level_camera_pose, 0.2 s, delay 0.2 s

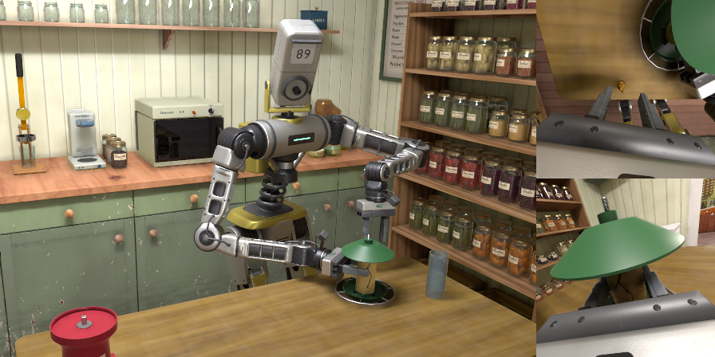R 299 636 1423, 87 -2 -49, -49 0 -87, 53. L 346 605 1582, 2 99 -11, -97 -1 -26, 46. Base. Camera 717, 1 26 97, 100 -2 0
R575659606587498451451500413053 L586651646502599489403499474046 B500500500

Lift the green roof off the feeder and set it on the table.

R574662606587500451451500413045 L581635630503596473402498482046
